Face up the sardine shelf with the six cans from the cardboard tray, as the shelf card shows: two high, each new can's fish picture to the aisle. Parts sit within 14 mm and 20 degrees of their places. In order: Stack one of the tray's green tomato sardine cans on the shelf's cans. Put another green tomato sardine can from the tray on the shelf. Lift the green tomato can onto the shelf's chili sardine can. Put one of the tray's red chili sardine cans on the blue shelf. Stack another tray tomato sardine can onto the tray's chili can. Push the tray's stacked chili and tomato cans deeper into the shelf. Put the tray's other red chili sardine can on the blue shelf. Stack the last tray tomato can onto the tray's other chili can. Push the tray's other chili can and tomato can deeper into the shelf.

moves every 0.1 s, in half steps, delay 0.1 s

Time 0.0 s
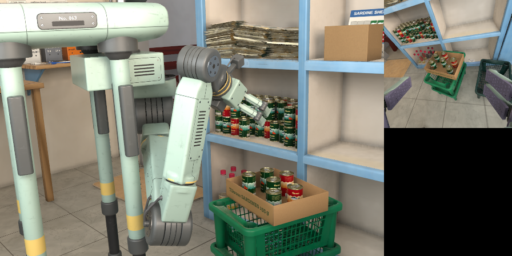C513 R528546507543553573574525438120e481601465

hold
B500501500
B501505500
B502510500
B503515500
B504519500
B505523500
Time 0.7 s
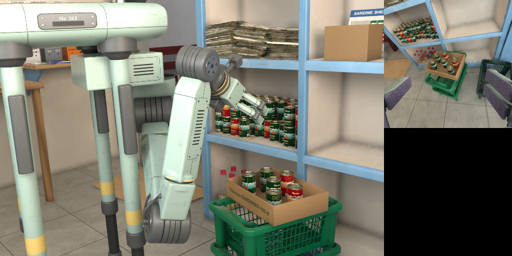C513 R527546511543553573574525438120e479601471

B506527499
B506531499
B507534500
B507538500
B508540499
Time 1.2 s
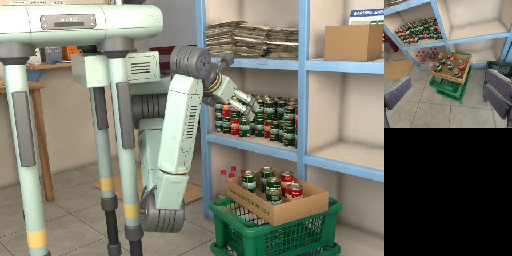C513 R523546525543553573574525438120e476601483

B508541499
B509542500
B509544500
B509545499
B509545499
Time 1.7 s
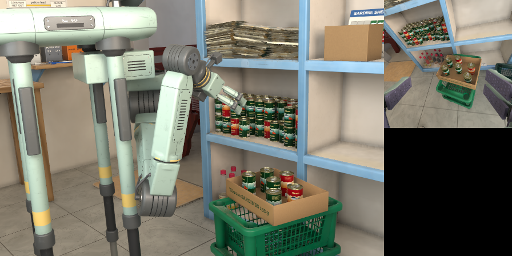C513 R518546547543553573574525438120e470601505

B509544500
B508541500
B508539499
B508538499
B507536500
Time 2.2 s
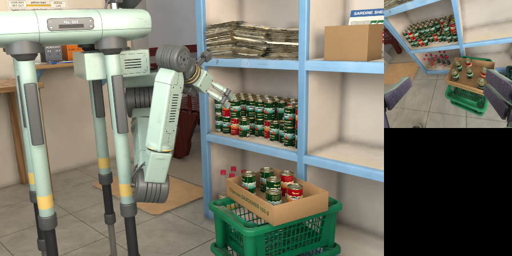C513 R512546569544553573574525437120e464601528

B506532500
B505528500
B505524500
B504520500
B503516499
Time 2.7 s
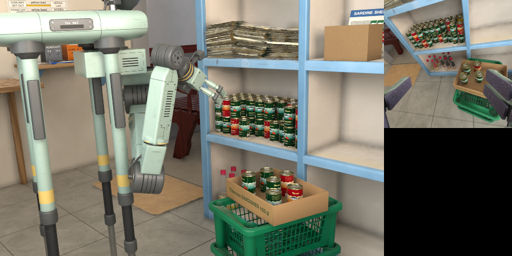C513 R508546586544553573574525437120e460601546

B502511499
hold
hold
hold
R509508496499508498500e480504499
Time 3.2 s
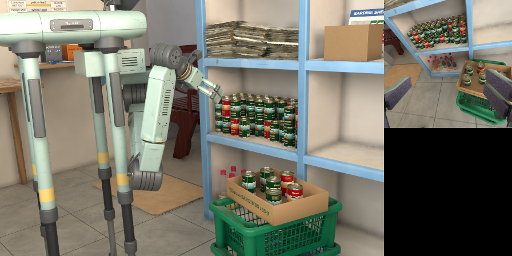C513 R507546590544553573574525437120e459601549

R522516490496520498495e464508500
R540528481495532496500e468516509
R559536473493542497492
R575540465492548498500
R582542461493552500495e491524515
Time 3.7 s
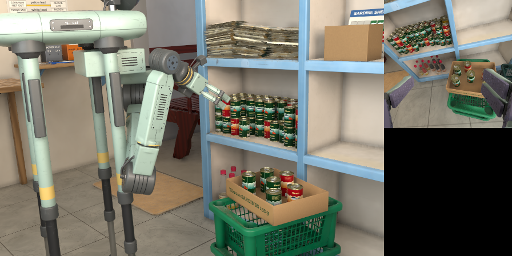C513 R515551586559555559559522422112e453604550

R585544458493556500500e491524515
R587544457493556500494e498522516
R586544460493556500500e499512510
R583548462492558503494e501506504
R576548467492560503500e516504506
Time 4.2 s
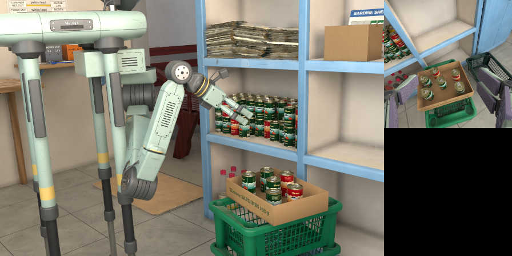C513 R537563575579558522515516402102e452610554

R569548474493562504494e530502506
R558548483495562503500e524480489
R547548491496562505493e517450465
R538550496496562505500e529426453
R532550501497562507494e551410454
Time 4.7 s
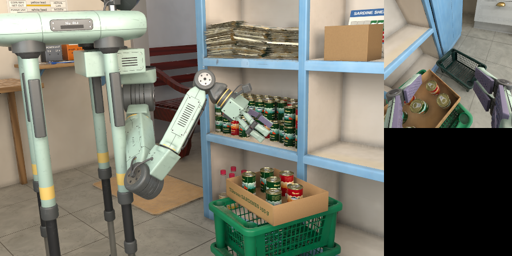C513 R554576568575562475460511409090e457605551

R523552506497562507500e574404463
R517548511497558507494e587398476
R512542514499552506500e583366477
R505532511501542504500e567346482
R501530509502540506497e565350498
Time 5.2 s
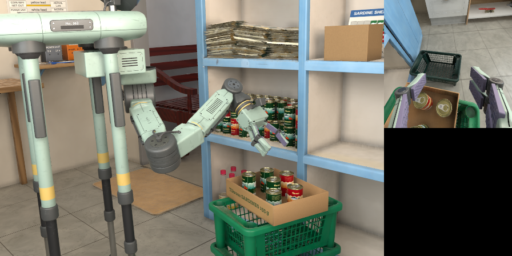C513 R560589570548564440419505442079e475578542

R502538513504546507500
R500544519504554507500
R498548523504560507500e591396558
R495546522505562504500e583428565
R497548521506562501500e570466559
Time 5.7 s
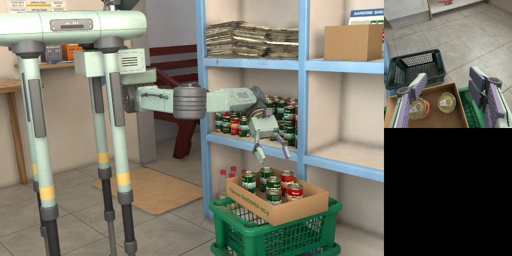C513 R560600574513567426401501484076e497545549

R499550520507562500497e561498553
R502548518507560500497e550500546
R504544514504554499497e543500544
R507532507503542498500e529494534
R508522502503528498500e518488524
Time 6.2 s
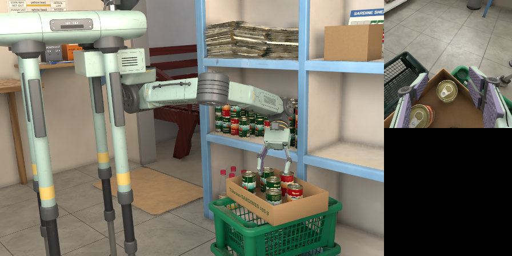C513 R561612579472569434408500539073e513541563

R504510499502514499500e509490513
Re503496505
hold
hold
R500514500e504494507
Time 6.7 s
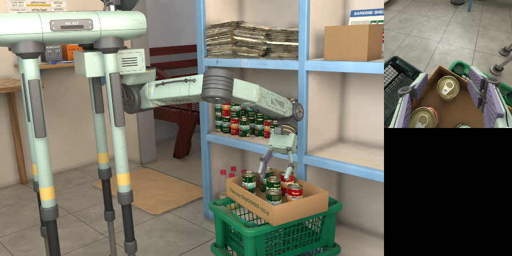C513 R562615579464570439414500551073e516539567

R500530500e510488515
R500548500e515488523
R499560498e515504519
R499560498e511522510
R499554498
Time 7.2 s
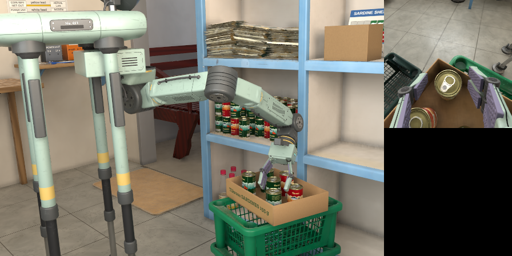C513 R562626579464570439414500551073e519538571

R500540500
R500528500502500499470
hold
R500502500
hold
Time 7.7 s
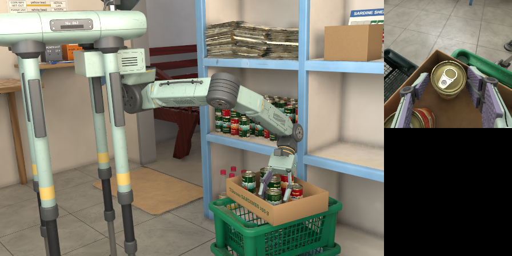C513 R562634579464571439414500551062e521543571

hold
hold
hold
hold
R500496500
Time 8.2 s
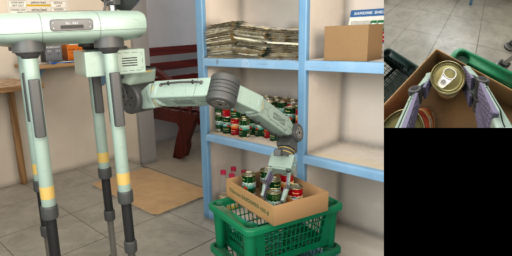C513 R562634579464571439414500551052e521543571

R500480500
R500456500
R500424500
R499402503
R499386510498494501500
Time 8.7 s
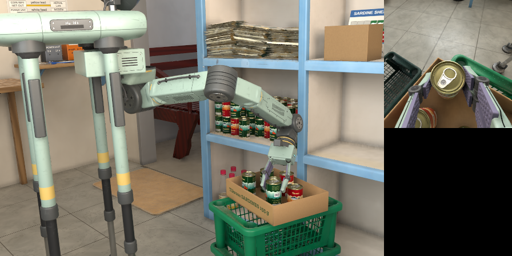C513 R562623579465571439414501551052e519538570

R495390522499484503500
R491410549498466501500
R488438573500448500500
R485466586498438501500
R483478588499436503500e499470520
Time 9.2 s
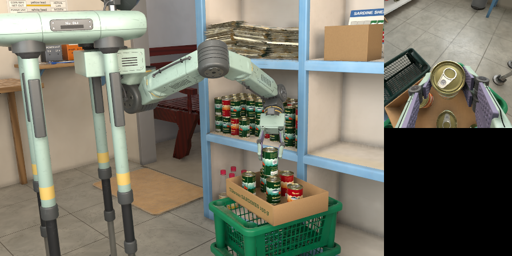C513 R560600591484571431403501523052e514519573

R483484590501434502500e501482516
R483484590501434502500e504500507
R483484588500436500500e506504506
R485484586500436500500e505498508
R488484587500436500500e509512503
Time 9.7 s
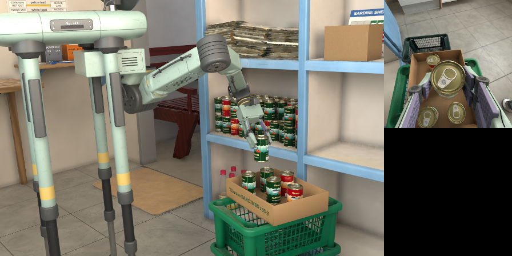C513 R555595617531570436410500457052e515515577

R492484589500436500500e509514503
R493486588501436502500e504502507
R494484593501434502500e509518499
R494484590500436500500e508522495
R496484589500436500500e504516495
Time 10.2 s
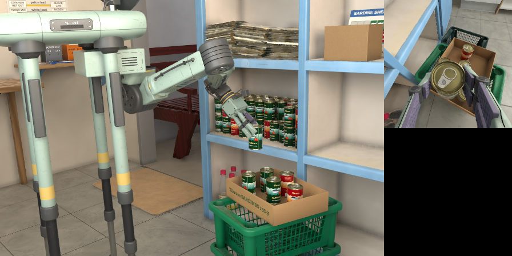C513 R554591642561571465450500413052e517519577

R496484589500436500500e506530487
R493484588502434499500e501534480
R494484585503434501500
R492482586501434502500
R489484586500434500500
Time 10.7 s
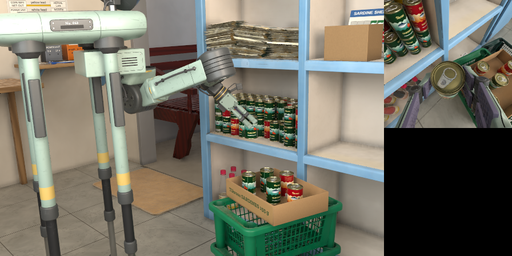C513 R552587663571571502503500400052e517524574

R487484583502434499500
R487484585503432501500e490514481
R488486587501434502500e497510492
R489488589501436502500e507512503
R491490592501436502500e515512516
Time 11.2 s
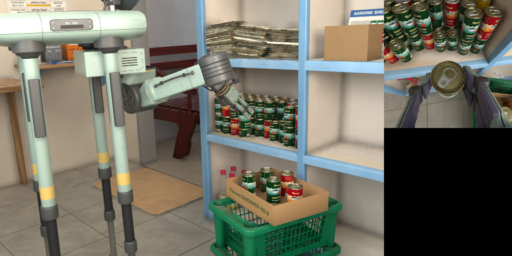C513 R549583686557571542560499420052e516526571

R494490597503436501500e523510528
R498492599503438501500
R503494596503446501500
R506496589500454500500
R506500568500466500500
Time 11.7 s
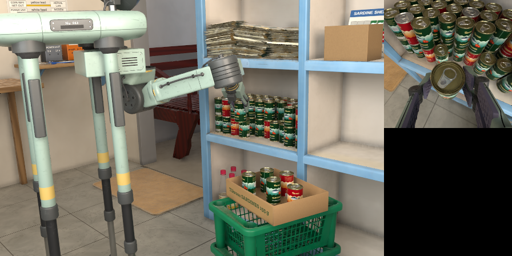C513 R548581712526571566593500463052e523529580

R506500549501476502500
R505500526503488501500
R503498508
R502498499500500500500
hold
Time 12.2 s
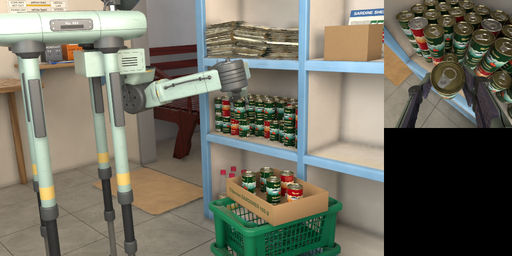C513 R549581721516570569597500478052e529534589

hold
R505502518
R508504538
R511508553
R511508557
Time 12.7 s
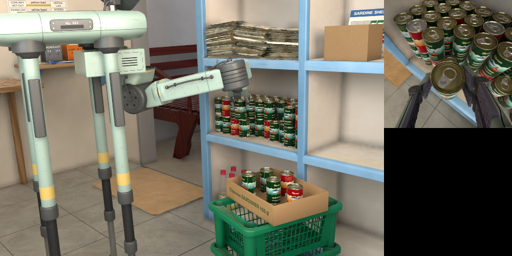C513 R551582726515571569598500478052e531534593

R511508560
R510508558
R509512542
R505516526502502499510
R503512512
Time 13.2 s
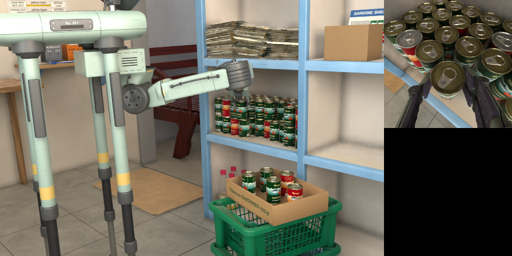C513 R554585740516571569598500478052e535536607

R501504504500500500500
hold
hold
hold
R496504483
R494508466
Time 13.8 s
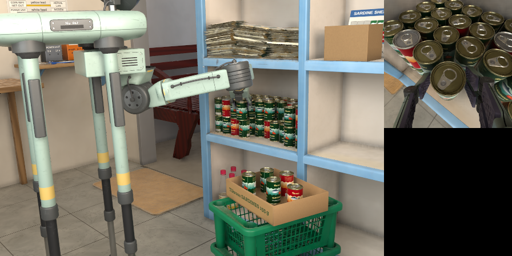C513 R554586741516571569597500477062e536536609

R492512455
R492514455
R504510466
R518504481
R523502495
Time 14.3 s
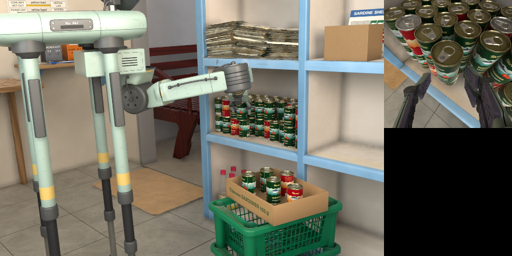C513 R552589731516571569597500477062e533537599

R519500507
R513500513
R512500511
R510500512
R509500511
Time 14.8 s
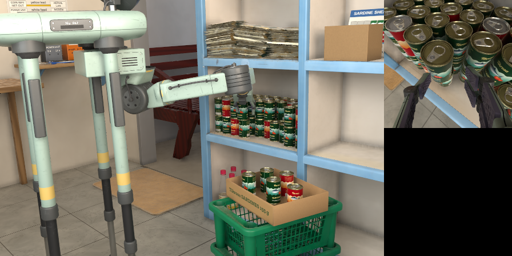C513 R557589732516571569597500478062e534539600

R506500506
hold
hold
hold
R492500484
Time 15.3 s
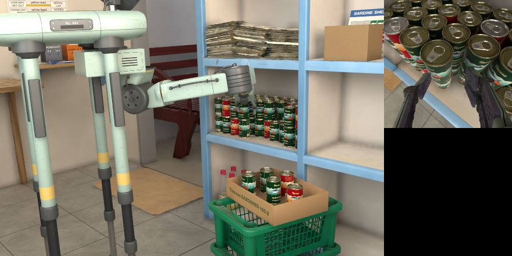C513 R559589733516571569597500478062e535539602

R482500462
R474498435500506500500
R471498419498516501500
R481508417497534502500
R495520420494550502500
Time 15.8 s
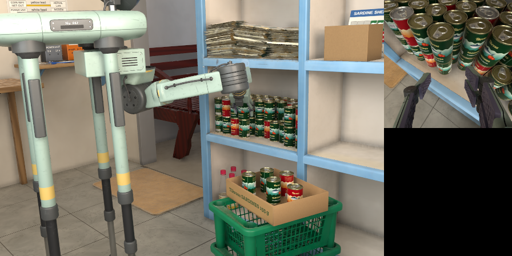C513 R553589716525571565594500465062e528534587

R505526427493560504500
R509526430493564504500
R512526430493564504500
R512526430494564506500
R511526429494566506500
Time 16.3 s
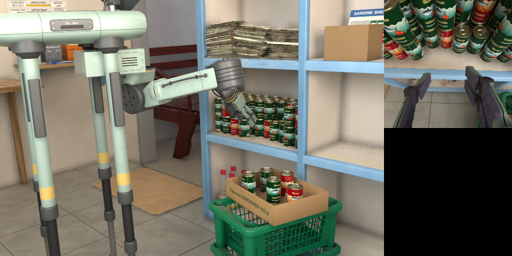C513 R554596697552576539560501420062e526533584

R511526429494566506503e510496522
R512526427496566505500e510498522
R513528429497566507500e511506524
R513528432498564508500e510512519
R512526430498566508500e510512515
